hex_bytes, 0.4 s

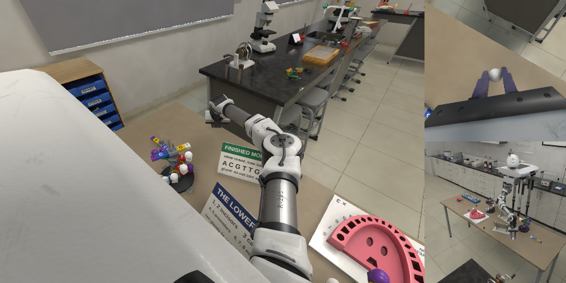R 22 585 748, -2 87 50, 100 3 0, 28. Base. Head 44 43. Camera 662, 0 68 73, 100 0 0

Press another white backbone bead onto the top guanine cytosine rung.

62365742D8B47E6699C4D800800800800800
